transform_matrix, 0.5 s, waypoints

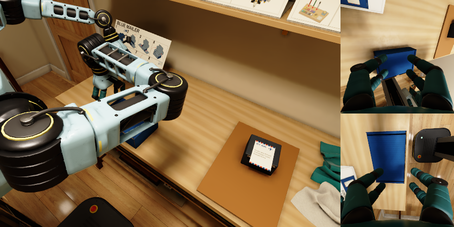R 396 23 219, 9 0 -100, -100 2 -9, 55, tips 18 -36 131, 19 35 131, -19 35 131, -19 -35 131. L 559 102 225, -1 -42 -91, -2 -91 42, 40, tips 19 28 131, 19 -28 131, -19 -28 131, -19 28 131. Base. Camera 50 -493 743, 57 40 -72, 58 -81 2
right matrix: -0.024 -0.996 0.086 0.396 -1.000 0.023 -0.004 0.023 0.002 -0.086 -0.996 0.219; gripper: 0.055; thumb: 0.018 -0.036 0.131; index: 0.019 0.035 0.131; middle: -0.019 0.035 0.131; ring: -0.019 -0.035 0.131
left matrix: 1.000 -0.016 -0.012 0.559 -0.019 -0.908 -0.419 0.102 -0.005 0.420 -0.908 0.225; gripper: 0.040; thumb: 0.019 0.028 0.131; index: 0.019 -0.028 0.131; middle: -0.019 -0.028 0.131; ring: -0.019 0.028 0.131
base: 0.000 0.000 0.000

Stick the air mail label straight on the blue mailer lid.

right matrix: -0.169 -0.944 0.284 0.512 -0.902 0.264 0.342 -0.060 -0.398 -0.198 -0.896 0.177; thumb: 0.019 -0.036 0.131; index: 0.019 0.036 0.131
left matrix: 1.000 -0.016 -0.013 0.560 -0.019 -0.908 -0.419 0.102 -0.005 0.419 -0.908 0.234; gripper: 0.041; middle: -0.019 -0.029 0.131; ring: -0.019 0.029 0.131
